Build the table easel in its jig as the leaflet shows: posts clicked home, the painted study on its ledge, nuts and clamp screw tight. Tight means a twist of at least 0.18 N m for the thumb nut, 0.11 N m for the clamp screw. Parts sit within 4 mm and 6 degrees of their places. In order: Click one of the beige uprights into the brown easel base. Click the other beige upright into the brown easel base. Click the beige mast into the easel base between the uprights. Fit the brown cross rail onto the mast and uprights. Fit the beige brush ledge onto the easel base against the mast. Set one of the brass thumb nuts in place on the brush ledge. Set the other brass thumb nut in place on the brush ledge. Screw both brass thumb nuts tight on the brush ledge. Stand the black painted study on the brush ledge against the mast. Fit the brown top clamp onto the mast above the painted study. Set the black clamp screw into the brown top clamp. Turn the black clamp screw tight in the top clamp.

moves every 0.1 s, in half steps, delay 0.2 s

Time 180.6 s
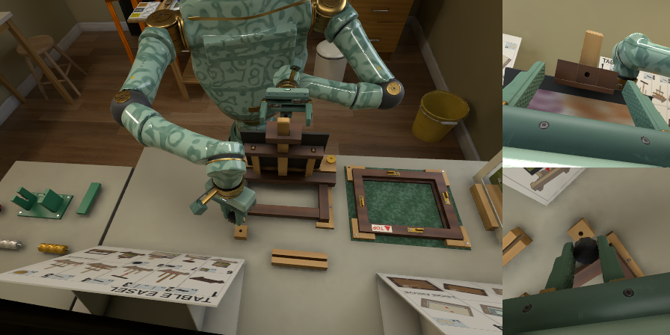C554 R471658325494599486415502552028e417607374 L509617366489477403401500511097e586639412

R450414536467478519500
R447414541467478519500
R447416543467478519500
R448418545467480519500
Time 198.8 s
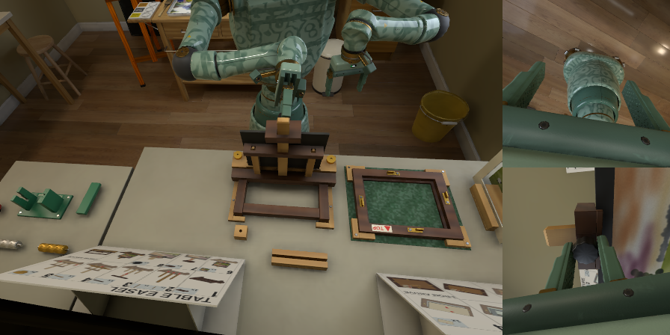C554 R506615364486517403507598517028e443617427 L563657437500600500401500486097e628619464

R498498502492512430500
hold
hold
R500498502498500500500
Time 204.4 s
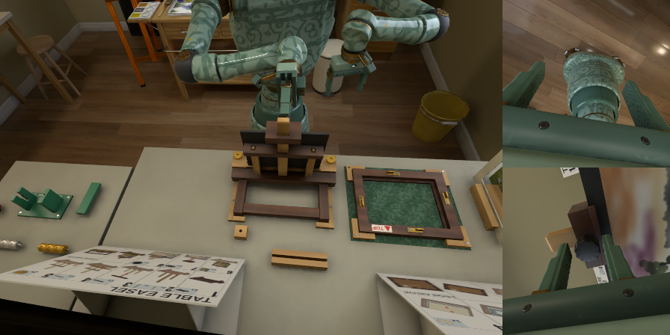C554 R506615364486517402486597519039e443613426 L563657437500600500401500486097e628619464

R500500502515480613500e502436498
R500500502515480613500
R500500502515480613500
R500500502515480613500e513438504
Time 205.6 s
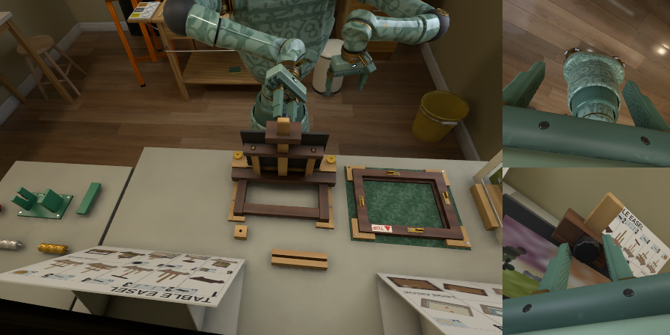C554 R506615364486517402444418493039e447580428 L563657437500600500401500486097e628619464

R500500502487518394500
R500498500487520384494e480550490
R500498502487520384500
R500498502485520385500e484552493
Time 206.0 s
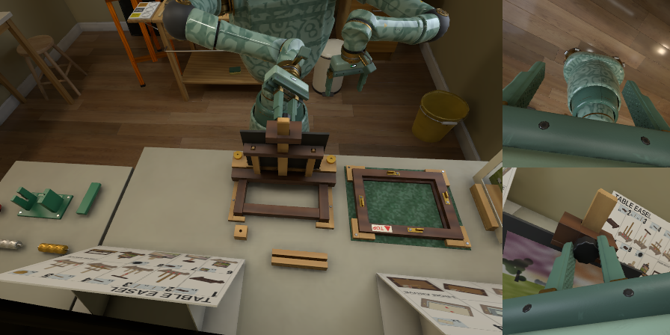C554 R506615364486517402416445502028e446583428 L563657437500600500401500486097e628619464

R500498502485522385500
R500496502485522385500
R500498500485520387500e493556497
R500496502485520387500
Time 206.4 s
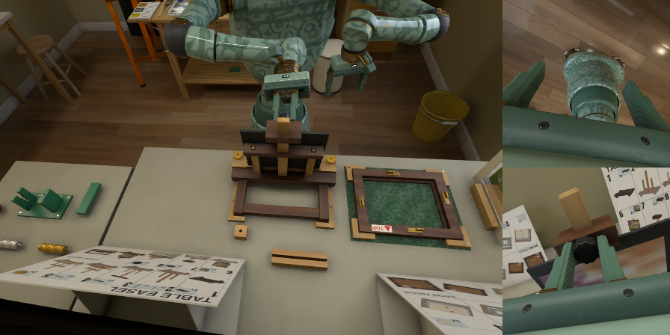C554 R506615364486518403405525518028e443593426 L563657437500600500401500486097e628619464

R500496502485520387500e496556501
R500498502485520385500
R500498502485520385500e503562505
R500498502485520387500
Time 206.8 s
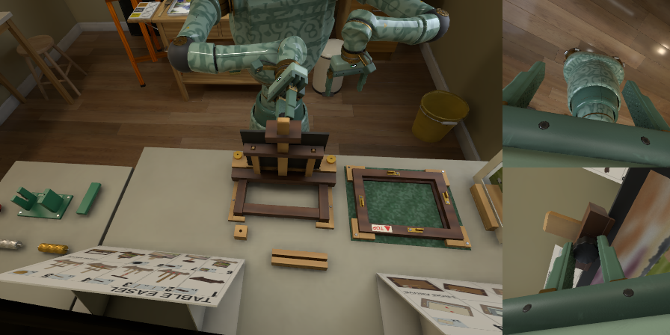C554 R506615364486518403457587522028e442606426 L563657437500600500401500486097e628619464

R500498502485520387500e510562510
R500498502485520387500
R498496502485520385500e517562515
R498498502485520393500
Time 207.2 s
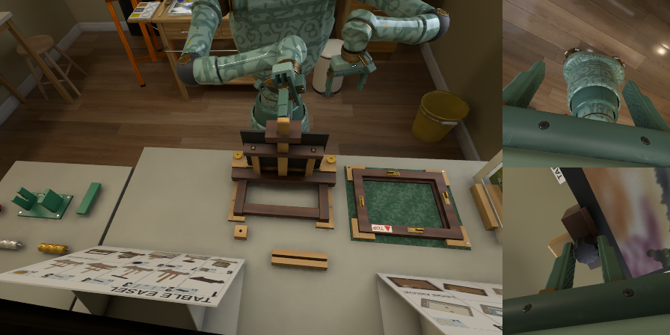C554 R506615364486518403537592512028e443619427 L563657437500600500401500486097e628619464

R498498502491512433500
R498498502497506474500
hold
R500498502
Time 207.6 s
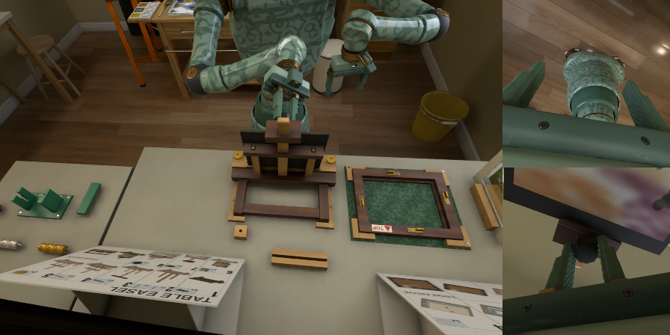C554 R506615364486518403584554498028e447630430 L563657437500600500401500486097e628619464

R500498502500498508511
R500498502505492546500e486468491
R500500502511484587500
R500500502514482609500
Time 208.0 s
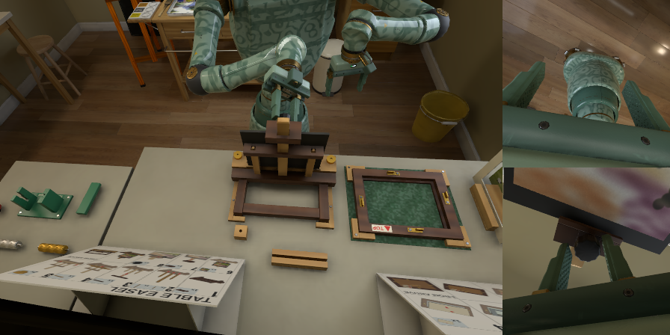C554 R506615364486518403581558499039e447630430 L563657437500600500401500486097e628619464

R500500502515480613500e483434485
R500500500515480615500
R498500500515480615500
R500500502515480613500e493434493
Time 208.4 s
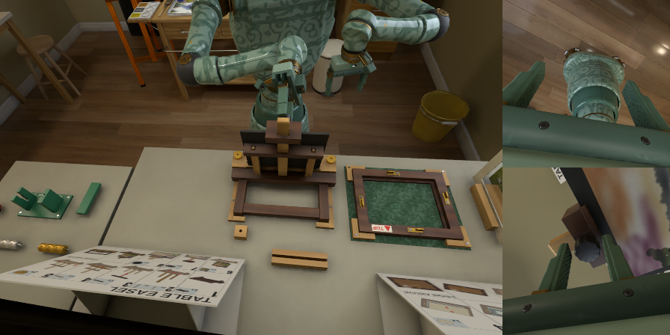C554 R506615364486517402507598516039e443615427 L563657437500600500401500486097e628619464

R500500502515480613500
R500500500515480613500
R500500500515480613500e506436501
R500500502515480613500
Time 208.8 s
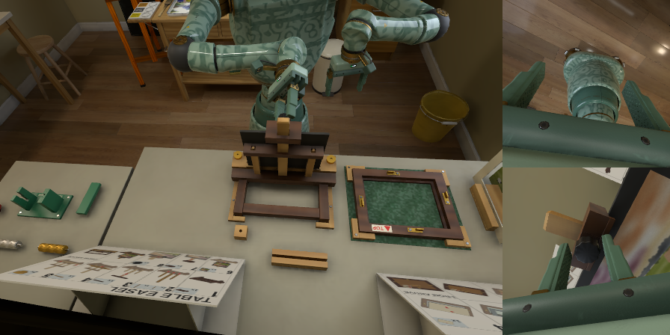C554 R506615364486517402438576522039e442605426 L563657437500600500401500486097e628619464

R498498502515480613500
R498500502515480613500
R500500500515480613500
R500500502515480613500e520444508
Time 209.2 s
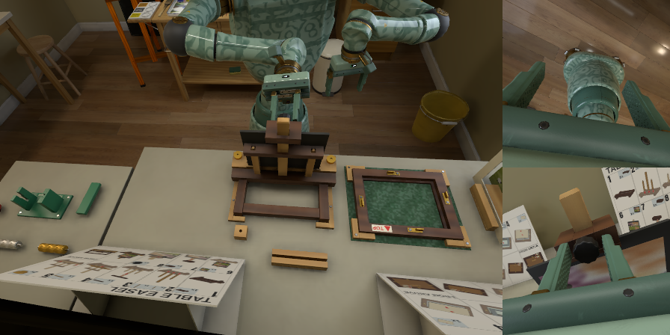C554 R506615364486517402401504515039e443593426 L563657437500600500401500486097e628619464

R500498502515480613500
R498500502515480613500
R498500500514482599484
R500498500503496524500
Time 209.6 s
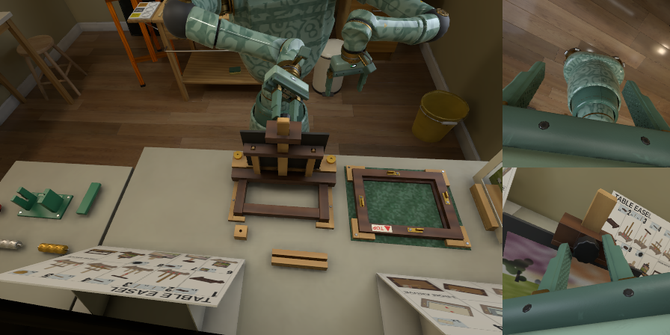C554 R506615364486517402429430497039e447582428 L563657437500600500401500486097e628619464

R500498502492512440500
R500500502487518394500e482544489
R500498502485520385494
R500496502485520385500
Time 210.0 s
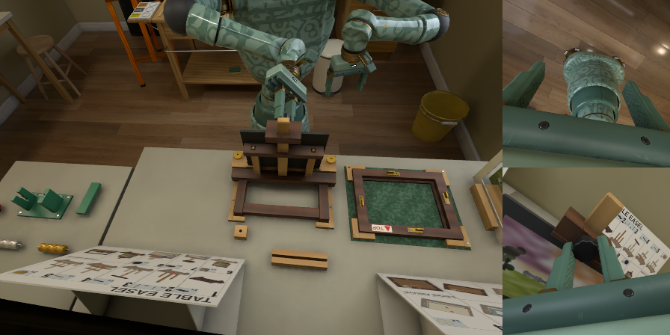C554 R506615364486518403429430498028e447580428 L563657437500600500401500486097e628619464

R500496500485520387500e484552493
R500498500485520387500
R500498502485520385500e491552496
R500498502485520385500
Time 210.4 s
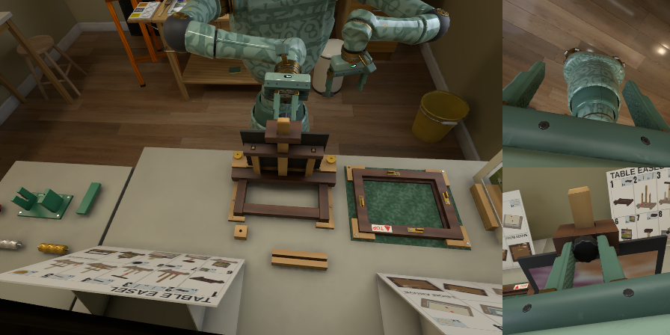C554 R506615364486518403401504514028e444590426 L563657437500600500401500486097e628619464

R500498502485520387500
R498498502485520387500e498560500
R498498502485520387500
R500496502487520384500e505560505
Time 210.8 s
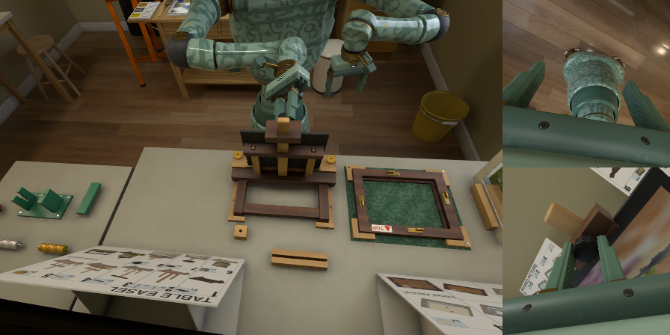C554 R506615364486517402439576522028e442602426 L563657437500600500401500486097e628619464

R500496502487520384500
R498498502485520387500e510562510
R498498502485520387500
R498498502485520387500e517562513
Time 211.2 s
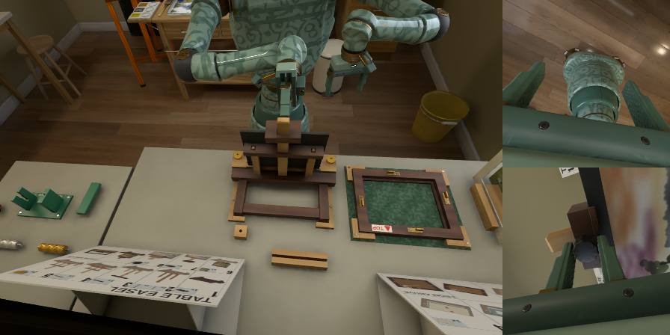C554 R506615364487518403518597515028e443615427 L563657437500600500401500486097e628619464

R498498502487520393500
R500498502490512431500
R500498502
R500498502499500496500
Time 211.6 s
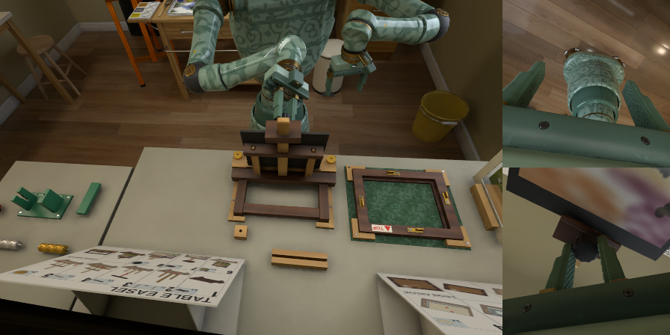C554 R506615364486518403582558499028e446628429 L563657437500600500401500486097e628619464

hold
hold
R500498502505492546511e490472492
R500500502512484591500e481444485
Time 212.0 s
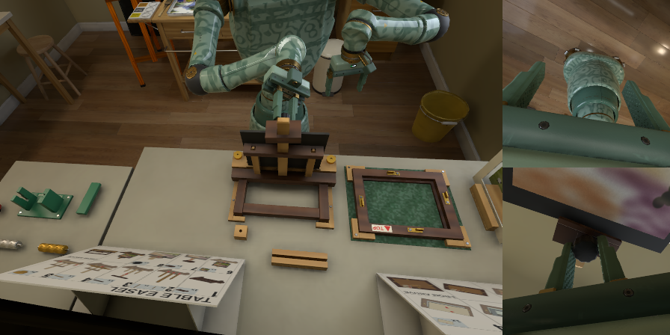C554 R506615364486518402584554498028e447630430 L563657437500600500401500486097e628619464

R498500502515480613500
R500500502515480615500e485432487
R500500502515480613500
R500500500515480613500
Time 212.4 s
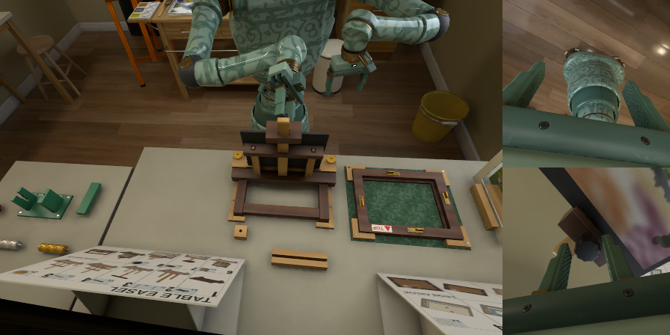C554 R506615364486517402537592511039e444621428 L563657437500600500401500486097e628619464

R500502502515480615500e495434493
R500500502515480613500
R500498502515480613500
R500500500515480613500e506436501
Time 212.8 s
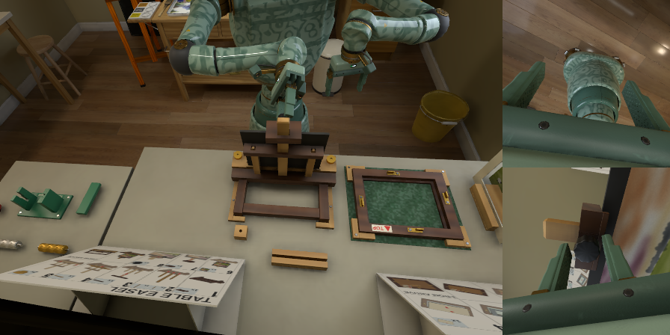C554 R506615364486517402456587522039e442608426 L563657437500600500401500486097e628619464

R500500500515480613500
R498500500515480613500
R498500502515480615500
R500500502515480615500
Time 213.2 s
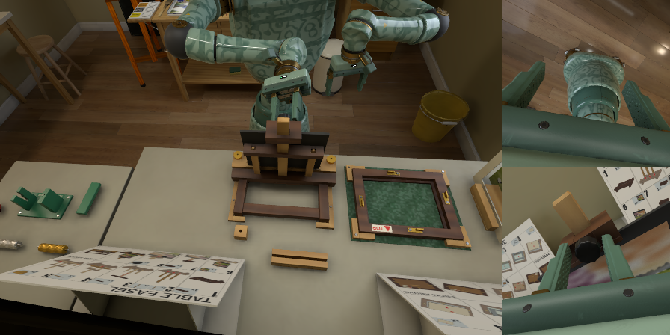C554 R506615364486517402405525518039e443595426 L563657437500600500401500486097e628619464

R500500502515480613500e518444509
R498500502515480613500
R498498502515480613500
R500498500514482599484
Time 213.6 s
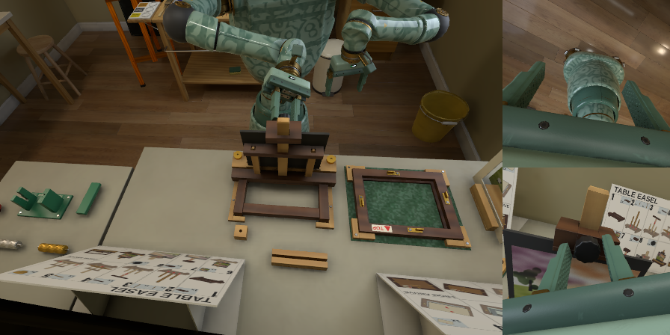C554 R506615364486517403416446502039e446584427 L563657437500600500401500486097e628619464

R500498500503496524500
R500500502492510440500
R500500502487518394500e484544489
R500498502487520384500
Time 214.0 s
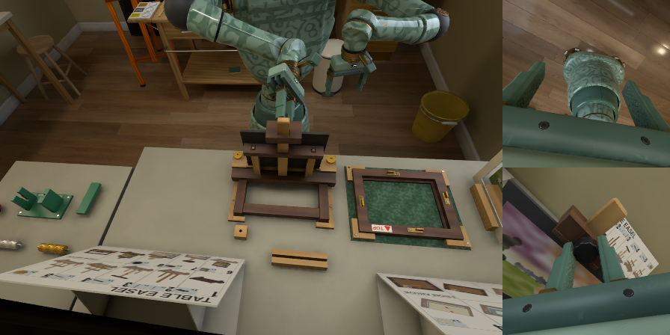C554 R506615364486517402444417494028e449577429 L563657437500600500401500486097e628619464

R500498502487520382494
R500498502485520385500e486550493
R500498502485520385500
R500496502485520387500
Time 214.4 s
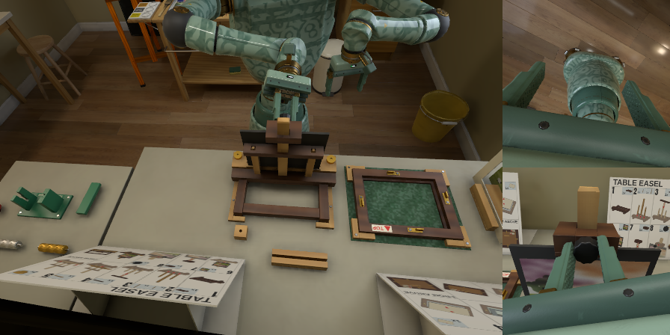C554 R506615364486518403402484511028e445587427 L563657437500600500401500486097e628619464

R500498502485520387500e489558496
R500498502485520385500
R500496502485520385500
R500496502485520387500e500558502
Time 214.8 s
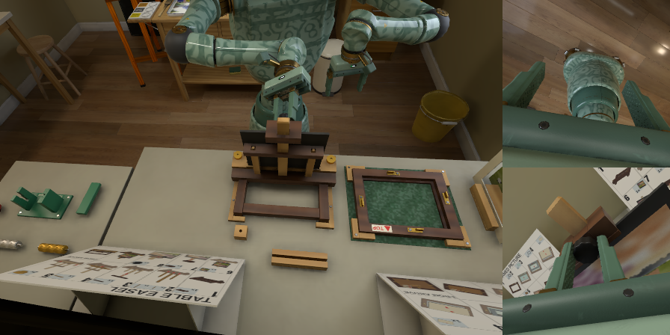C554 R506615364487518402424561522028e442598426 L563657437500600500401500486097e628619464

R501498504485520387500
R500498502506494540500
R500500502511484587504
hold
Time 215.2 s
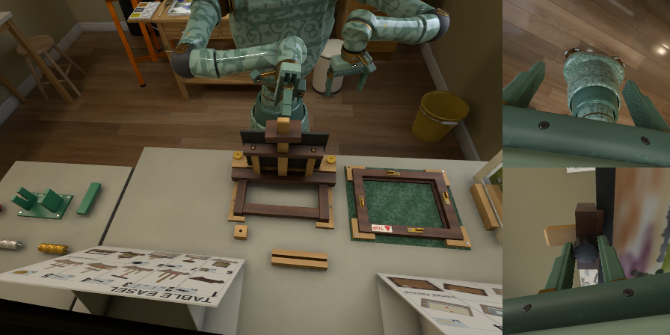C554 R506615364486517402487597519029e442611426 L563657437500600500401500486097e628619464

R500500502500500502504
hold
R498500502500500500490
R498500500
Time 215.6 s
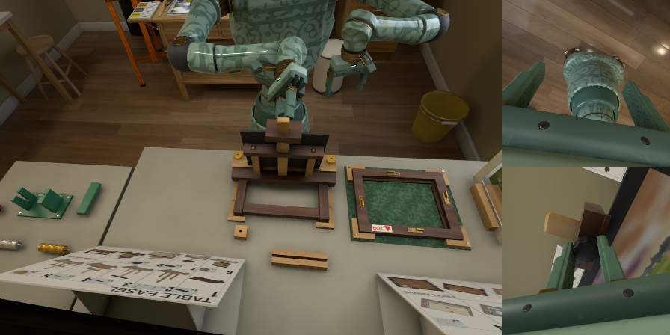C554 R506615364486517403450584522028e442605426 L563657437500600500401500486097e628619464

R498500500498502492500
R498500500498504478500
R498498500496506468500
R500498500495506466500
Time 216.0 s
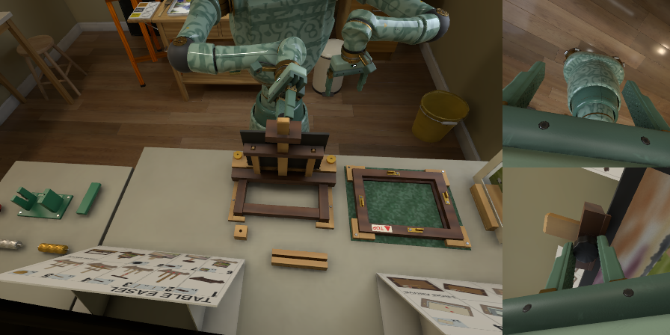C554 R506615364486517402453586522028e442606426 L563657437500600500401500486097e628619464

R500498502495506464500
R498500502497506464500e502516502
R498500502498506468500
R498500502498504478500
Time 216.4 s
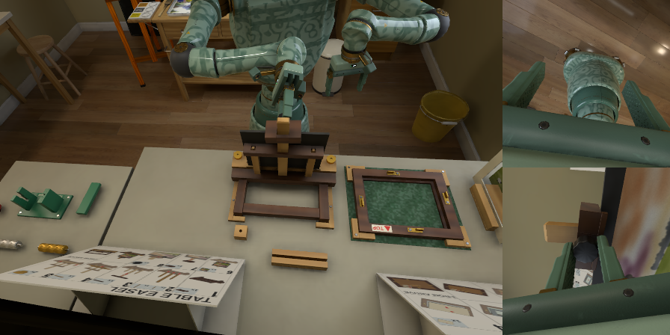C554 R506615364487517402476595520028e442610426 L563657437500600500401500486097e628619464

R498500502499504484500
R498500502499504486500
R498500502499504486500
R500498502501498504500
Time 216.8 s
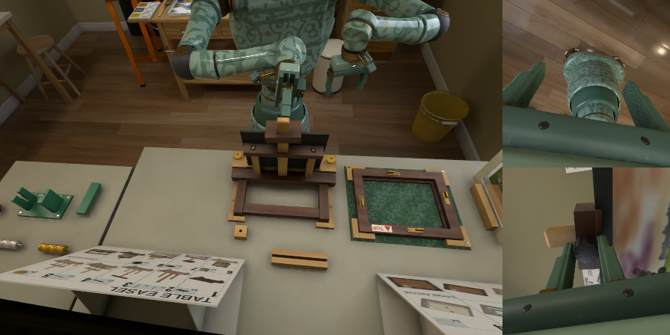C554 R506615364487517402491598519028e442612426 L563657437500600500401500486097e628619464

hold
hold
hold
hold
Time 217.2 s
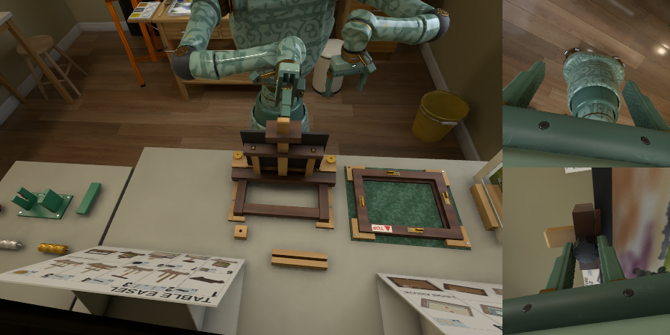C554 R506615364487518402490598519028e442613426 L563657437500600500401500486097e628619464

R498498500499502494500
R500500502498502490500
R500500502498502492500
hold
hold
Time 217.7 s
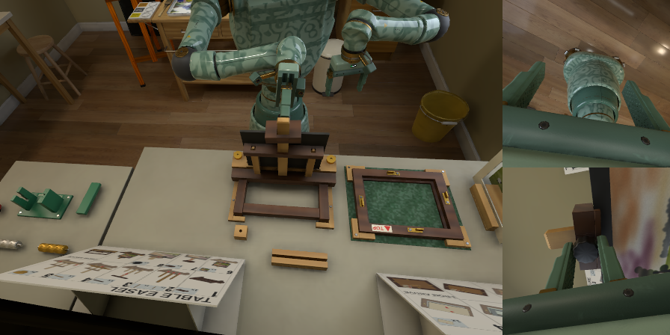C554 R506615364487517402494598518028e442613426 L563657437500600500401500486097e628619464

R500500502500500498513
hold
hold
hold
hold
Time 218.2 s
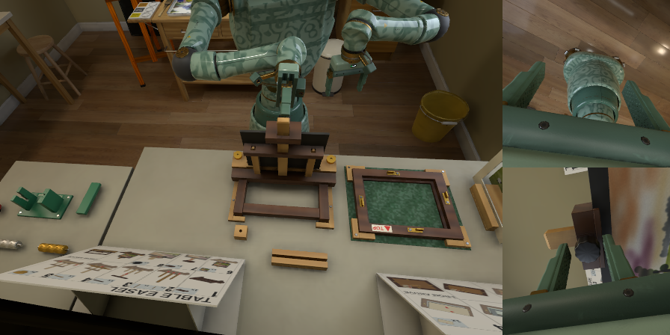C554 R506615364486517402495598518041e442614426 L563657437500600500401500486097e628619464

hold
R500496510
R502494520
R504492538
R507490554500500500540e504518501
R507488568500500500540e515526503
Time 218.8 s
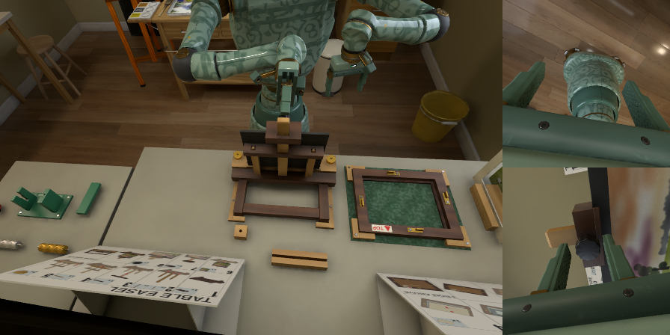C554 R506615366486517402495598518041e442614427 L563657437500600500401500486097e628619464

R509484576500500498540e525542505
R510484582500502498529e539562511
R509484578e555586520
R506486560e554586526
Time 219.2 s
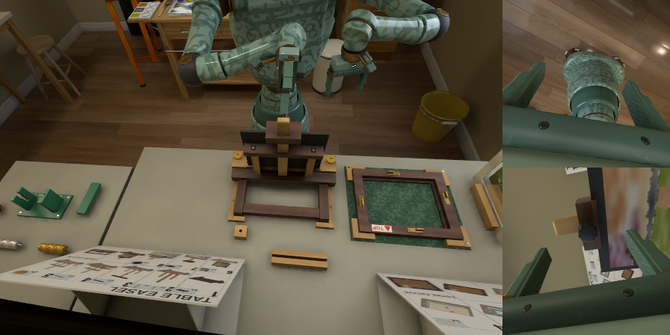C554 R508613379487518402495598518095e445620427 L563657437500600500401500486097e628619464

R502492538e544570526
R498494519
R500498508
hold
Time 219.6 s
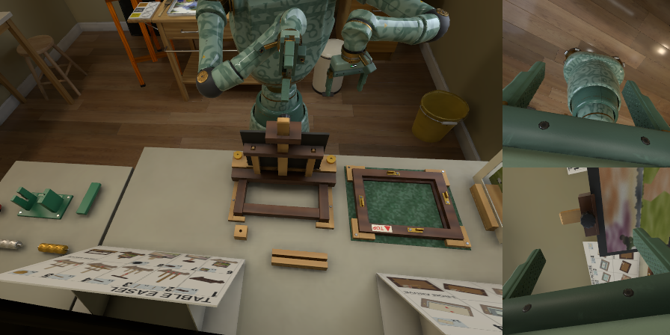C554 R509610392487518402495598518110e456637432 L563657437500600500401500486097e628619464

hold
hold
hold
hold
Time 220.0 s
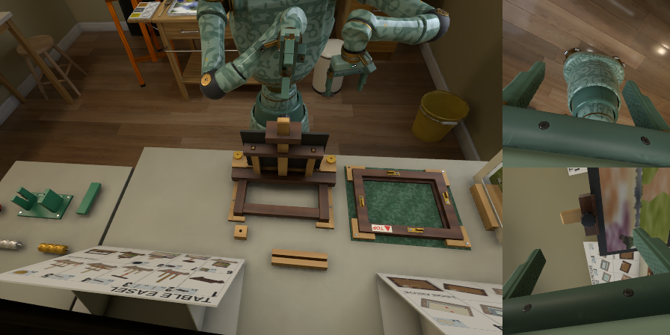C554 R509610392487517402495598518110e456637433 L563657437500600500401500486097e628619464

hold
hold
hold
hold
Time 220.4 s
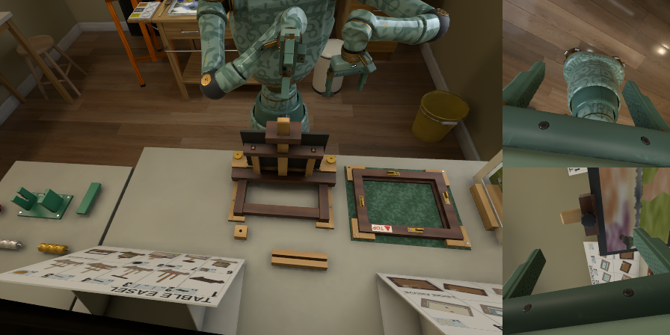C554 R509610392487517402495598518110e456637432 L563657437500600500401500486097e628619464

hold
hold
hold
hold
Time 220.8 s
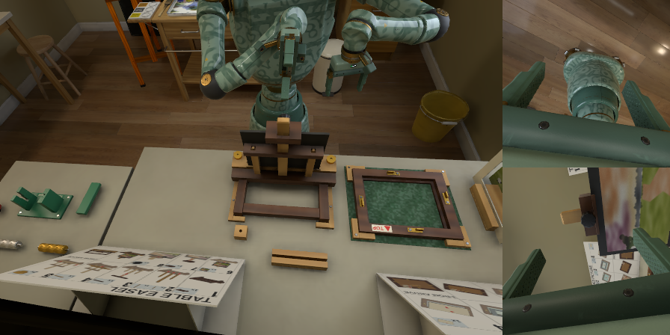C554 R509610392487517402495598518110e456637432 L563657437500600500401500486097e628619464

done
